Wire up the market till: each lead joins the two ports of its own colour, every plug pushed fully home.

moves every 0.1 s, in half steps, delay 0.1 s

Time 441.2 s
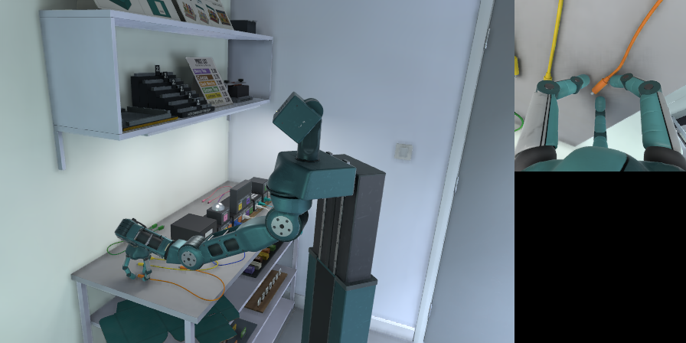C518 R395706560498600506477505403037t500473653i522513651m476514653e454656518

Rm499501501
Ri507504503
R502498498500500498500m501500500
R502488498
R500468498m502499499
R500450500i497499500m502499500
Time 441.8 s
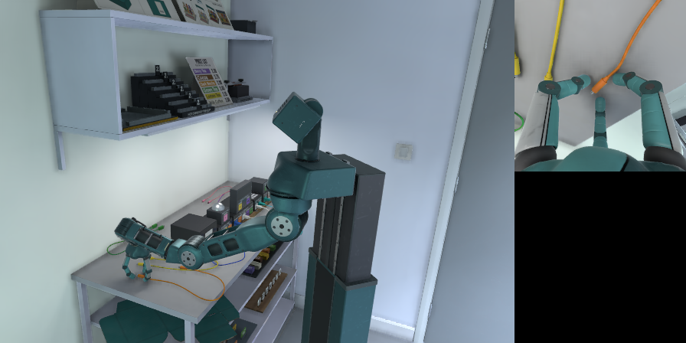C518 R395704560499600506477505403042t500474653i529516654m475515653e454656518

R500464500i495497499m502499500
R500488500i494497498
hold
hold
R500498506494514504500t500505500i495497500m505497500
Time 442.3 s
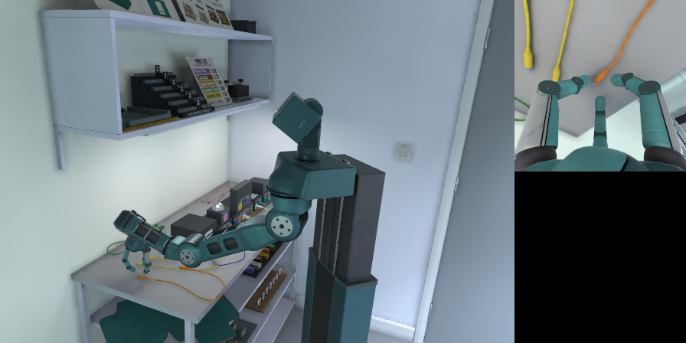C518 R395698560498600506477505403037t500474653i524514653m477513653e453654518

R500498512488528510500
R500500516486532512500t500505500i496497500m505497500
R500500514484532510500t500502499i497498499m503498499
R498500514484530510500t500508497i490494495m510494495
R500500514486532510500t500502500i497498499m503498499
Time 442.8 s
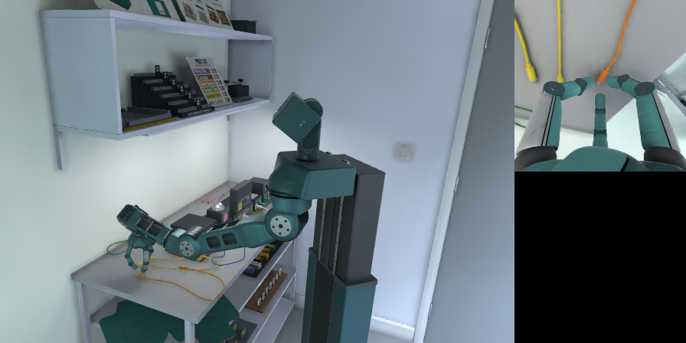C518 R395698563491600497456493410025t500479652i518511653m482510653e452649523

R500500512486532510500t500507498i491495496m509495496
R500498514486532512500t500498501i503502502m496502502
R500500514486530512500t500498501
R500500514484530510500i505503503
R500500512484532510500
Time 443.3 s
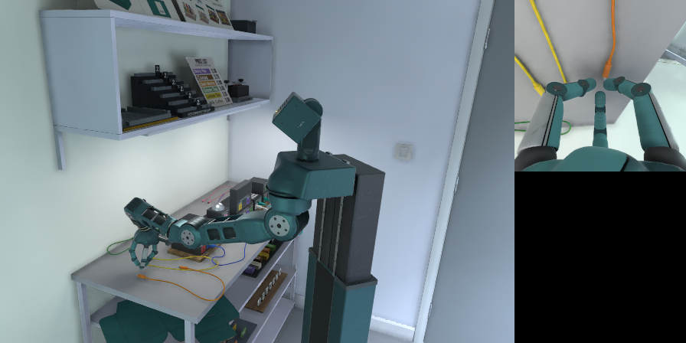C518 R394698566478597487433476429016t500483652i514508651m486508651e453644530

R500500514486532510500
R498500514486530510500
R498500512484530510500
R500500512484532510500
R500500514486532510500
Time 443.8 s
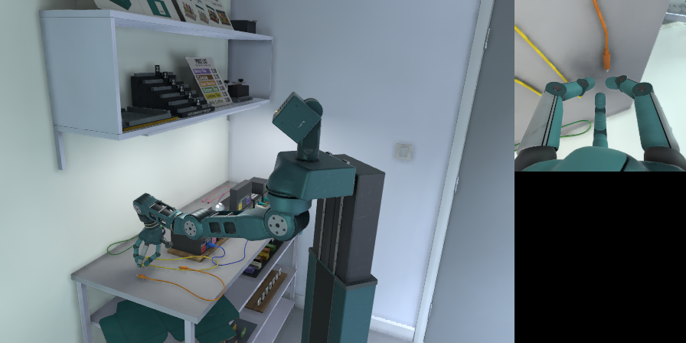C518 R393698569465592482419461457020t500482652i516509652m484509652e455639537

R498500514486532508500
R498502512484532508500
R498500514484530510500
R498500514484530510500
R496500514484532510500
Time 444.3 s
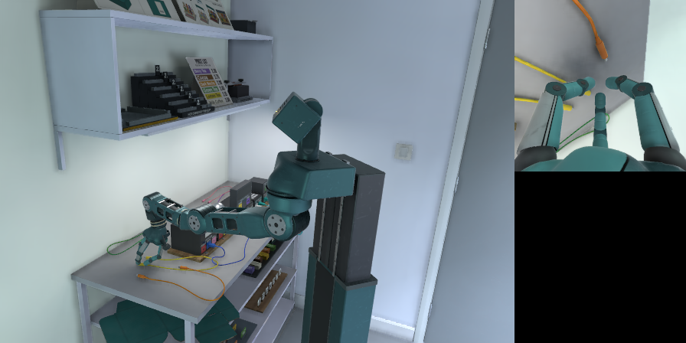C518 R392698573452586482414449489020t500482652i516509652m484509652e458637542

R498500514484532508500
R498500514484530508500
R496500514486532510500
R496502514484532508500
R496502514484530508500
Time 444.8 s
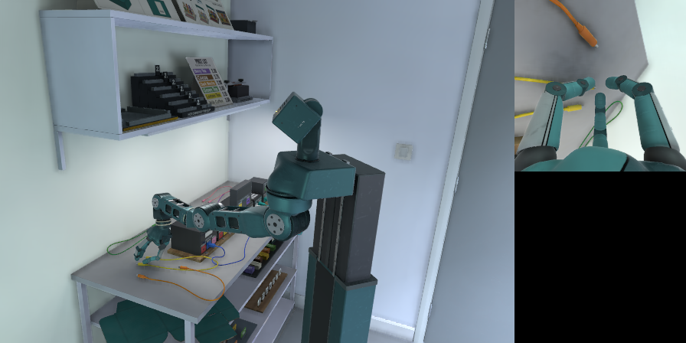C518 R391698577440579486421443523020t500482652i516509652m484509652e462639546

R496498514484530510500
R496502514484532508500
R494500516484532508500
R494502514484530508500
R496502514484530508500
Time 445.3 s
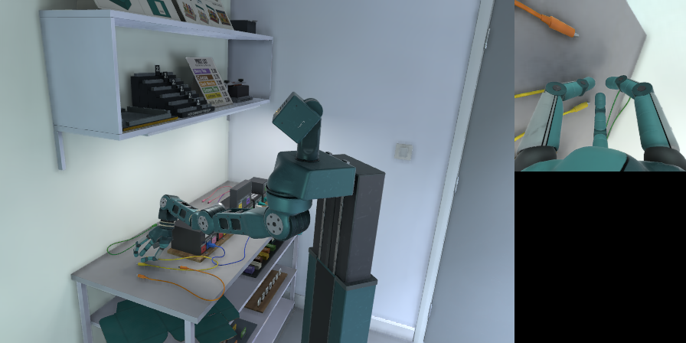C518 R389698582431572494437444554020t500482652i516509652m484509652e465641549

R494500516484532510500
R494502514482532510500
R494500514482530508500
R494500516484530508500
R494502516484530508500
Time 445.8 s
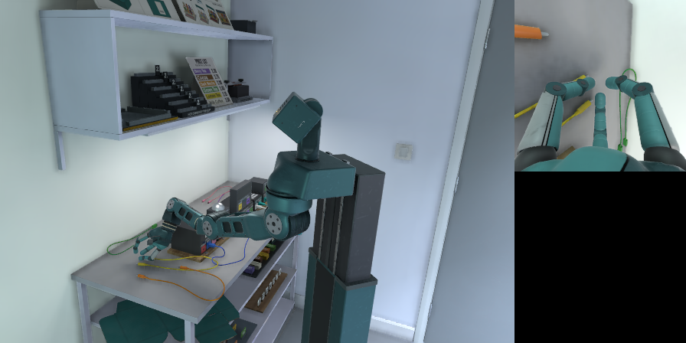C518 R387698586426567504461451578020t500482652i516509652m484509652e469646550

R494502514484530508500
R494500512484530508500
R498500508490518506500
hold
hold
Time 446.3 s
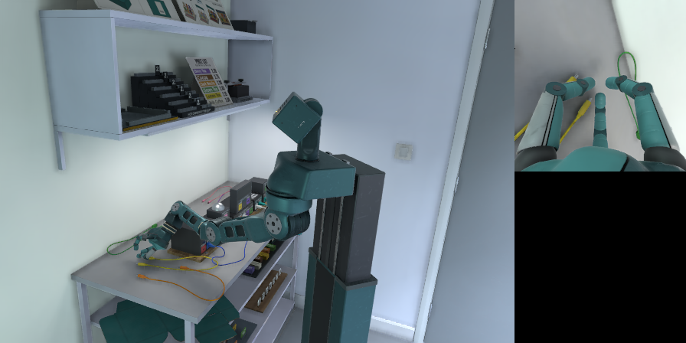C518 R386698590424563514485461591020t500482652i516509652m484509652e472652549

hold
R512504506500500496500
R526510512498500490500
R532512515498498488500
R530512514498498490500
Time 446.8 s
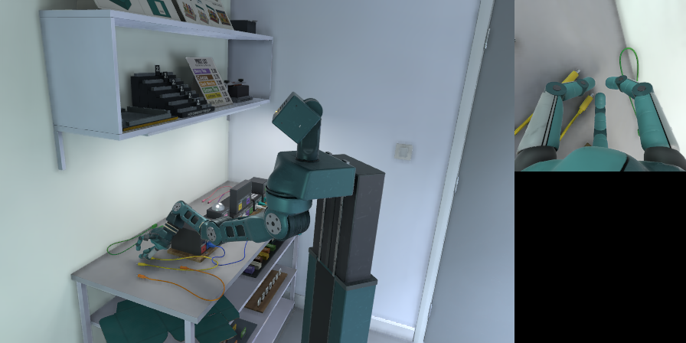C518 R389700591426566514484462591020t500482652i516509652m484509652e473651550

R526518512
R520522510500500498500
R512520504
R504514500
hold
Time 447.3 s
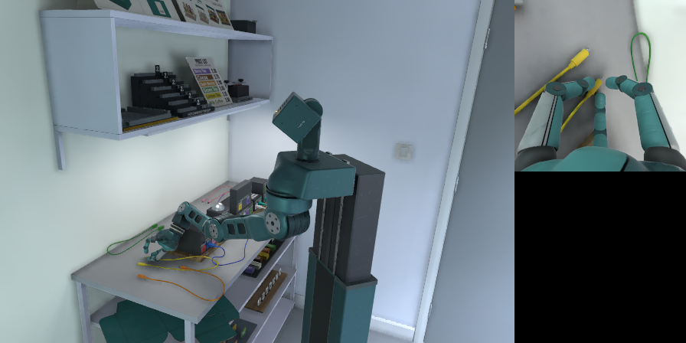C518 R395704594429569513482464591020t500482652i516509652m484509652e475650553

R500504500
Rt500498501
hold
hold
R498504502500496498500
R500506502500492498500t500501501i498499500m502499500
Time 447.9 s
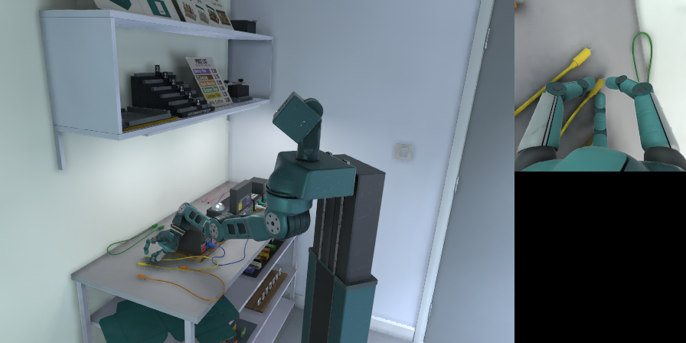C518 R395705594429569513481464591020t500483652i516509652m484509652e474650553

Rt500503501i496498500m504498500
Rt500504501i496498500
R500506500i496498500m504498500
Rt500501499i497498498m502499498
Rt500503497i494496496m506496496
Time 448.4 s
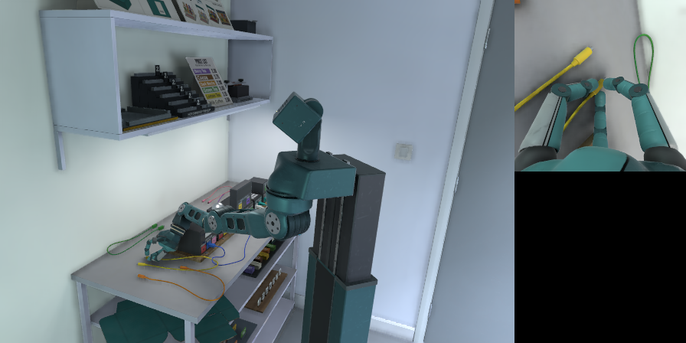C518 R395705594429569510478464591011t500487652i512507653m487508652e473644555

Rt500505497i492496495m509495495
hold
hold
R502504500m507496497
hold
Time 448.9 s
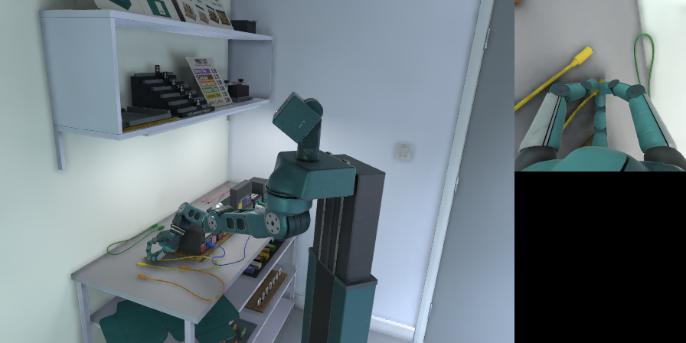C518 R395706594429569510478464591004t500488651i505503648m488507651e473644555

hold
hold
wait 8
R502498498
R502492498
R500480500
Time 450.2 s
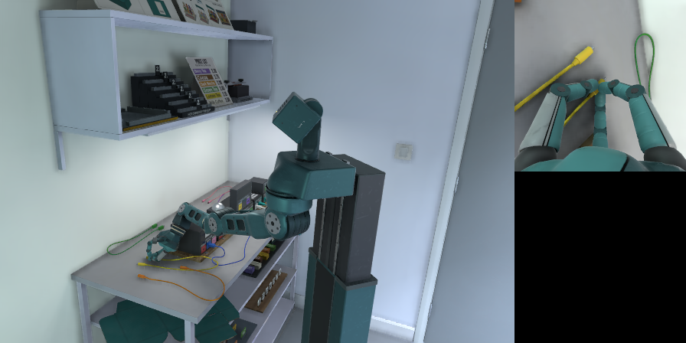C518 R395705594429570510478464591004t500488651i504503648m488507651e474646554

R498468500t500504499i502501502m504497498
R500456500t500502500i504502503m502498499
R500450500m502498499
R500468500t500502499
R500490498
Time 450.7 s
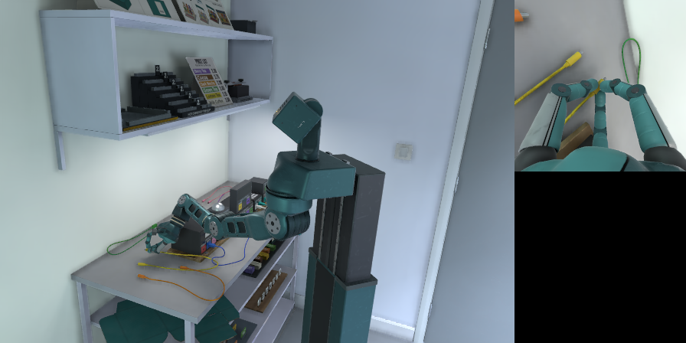C518 R395695595429570511478464591007t500487652i508504650m488507652e474648554

hold
hold
R500500500
hold
R500494500
R500482500e500484500
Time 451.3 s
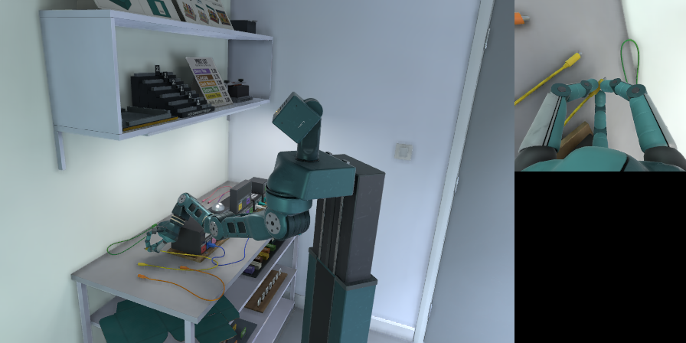C518 R395695594429570510478464591007t500487652i508505650m488507652e474649553

R500466500e500466500
R500456500e500458500
R502462498e500460500
R500474500e500470500
R500490500e500486500
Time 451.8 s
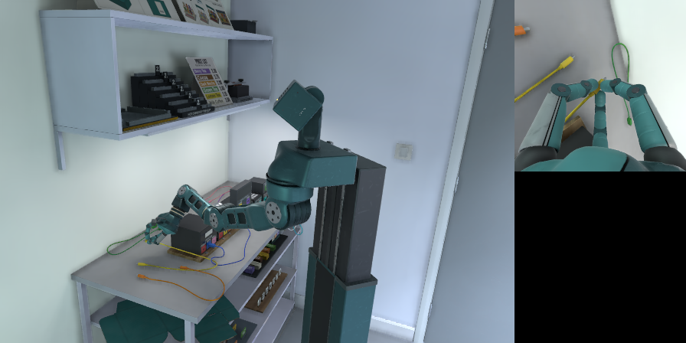C518 R395685594429570510478464591007t500487652i508505651m488507652e474641553

hold
hold
R504510482500508502500
R511518462500516504500t500504498i499500499m503497498
R515522450502520504500i498499499m504496498
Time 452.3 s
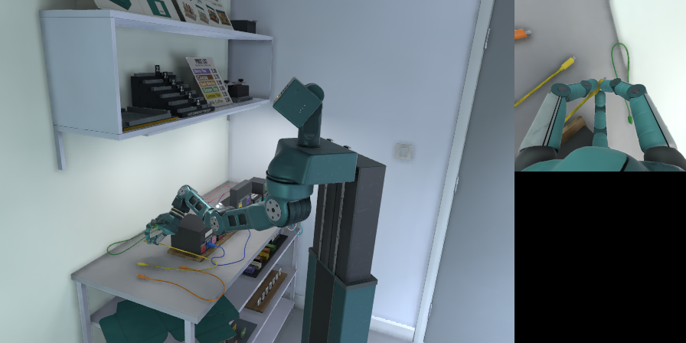C518 R396687592429569513482464592007t500487652i508505651m488507652e475643552

R519522446502524504500i499500499m503497498
R525530432502530504500m503497498
R527532420502534506500m503496498
R529532416502534508500i500500501m504496499
R525524432502528506500m504496499
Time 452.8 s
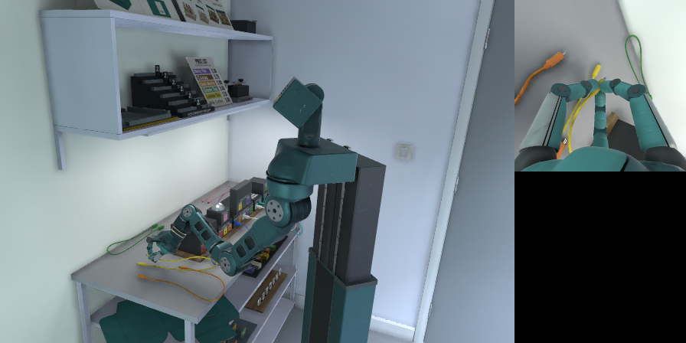C518 R403695572433565536512462592006t500488652i507504650m488507652e489674526

R513510468502514504500m504496498
Rm504496498
Rt500503499m504496498
R500500502m504496498
Rm504496498
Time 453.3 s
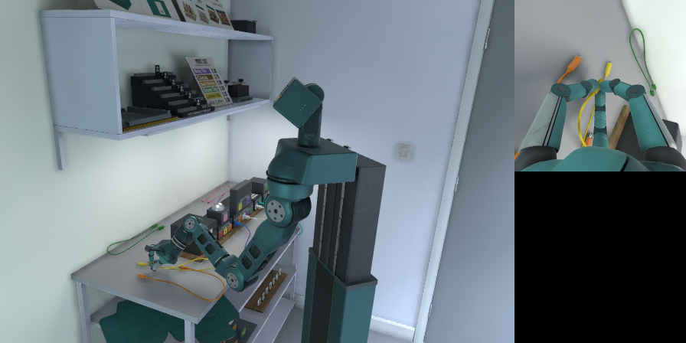C518 R405697569435564540518462591006t500488652i507504650m488507653e492677521

Rm504496497 B494500501
Rm503496497 B483500503
Rm503496498 B469500506
Rm503496498 B457500509
Rm503496498 B447499511
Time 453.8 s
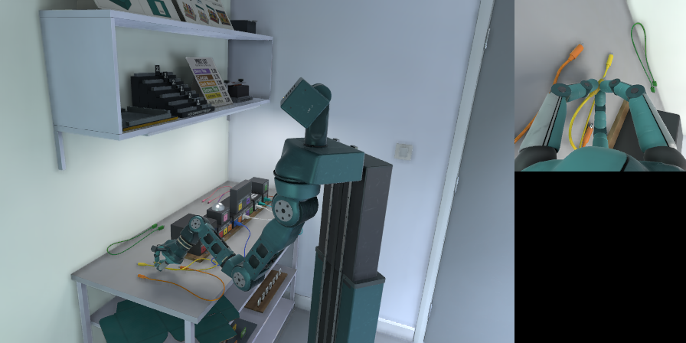C518 R412697570434564540517462591006t500488652i507504650m488507652e499677523

Rm503496498 B442499512
Rm503496498 B441499510
Rm503496498 B443500509
Rm503496498 B449500509
Rm503496498 B459500509
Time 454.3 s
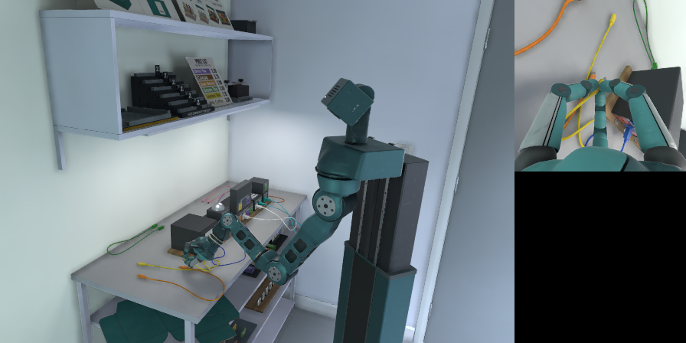C518 R440696576432564537514462591006t500488652i507504650m488507652e527677532

Rm503496498 B471500507
Rm503496498 B484500504
Rm503496498
Rm503496498
Rm503496498
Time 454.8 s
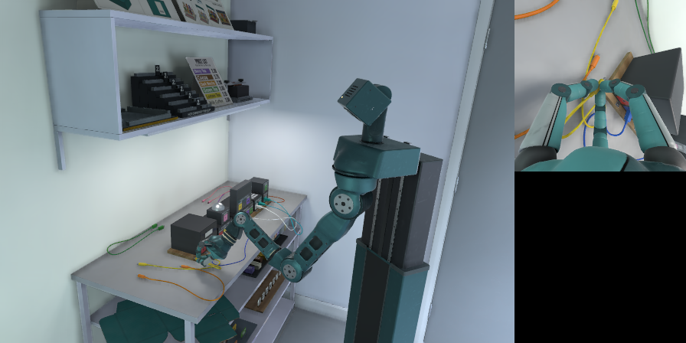C518 R449696578432564535512462592006t500488652i507504650m488507652e539677537

R500500500m503496498
Rm503496498
Rm503496498
Rm503496498
Rm503496498
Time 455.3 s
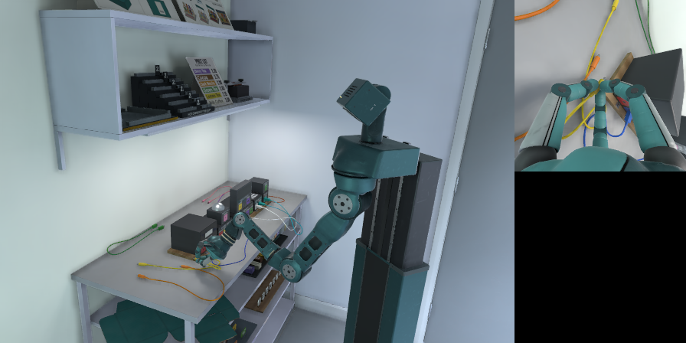C518 R448696578432564536512462592006t500488652i507504650m488507652e539677537

Rm503496498
Rm503496498
Rm503496498
Rm503496498
R516498512500504500500m503496498
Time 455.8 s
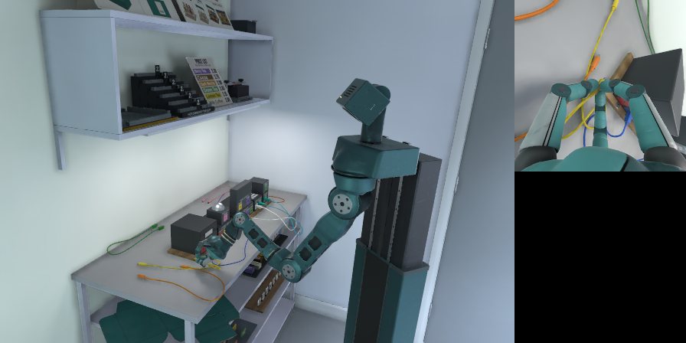C518 R448696578432564536512462592006t500488652i507504650m488507652e539677537

R536494529500508500500m503496498
R529496542500510500500m503496498
R503502554500508500500m503496498
R485514546m503496498
R480528526500502498500m503496498
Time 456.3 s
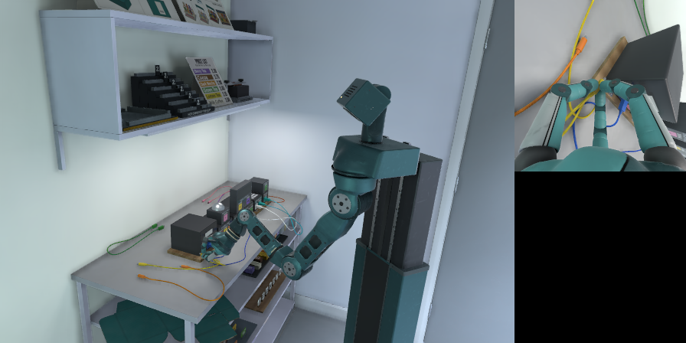C518 R452696588434564540518462591006t500488652i507504650m488507652e540677540

R486530512m503496498
R494520502m503496498
R500512498t500501499m501498499
R500510498t500499500m499500500
R500512500i501501500
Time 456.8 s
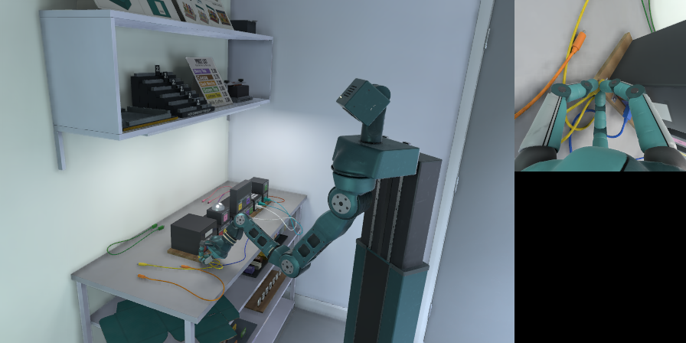C518 R450702590435564540518462591006t500487652i507504650m488507652e538676541

R500516500t500498500i502501500m498501500
R502516498500502502500t500497500i503502500m498501500
R504510498502502504500t500499500i502501501m501500500
R504508498504502506500t500504499i496498499m505497498
R502506498504502506500t500507498i492495497m508495497
